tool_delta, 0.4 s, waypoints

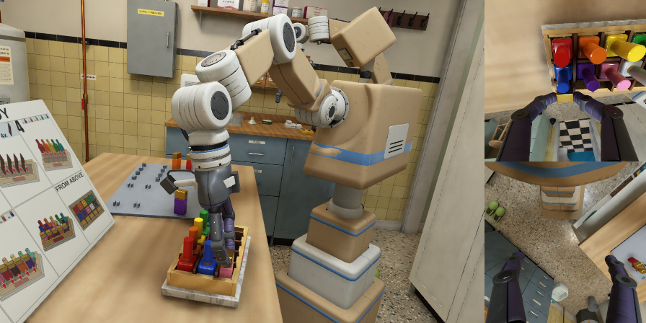R 190 83 1222, 0 100 0, -68 0 -73, 126, tips 0 -74 146, 0 74 147. L 6 283 452, 25 97 -3, 13 0 99, 21, tips 0 19 145, 0 -19 146. Base. Camera 1223, 3 27 96, 99 -10 0

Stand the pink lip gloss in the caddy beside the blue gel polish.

R500500500500500500500 L500501497500500500504t500503500i500497500 B500500500
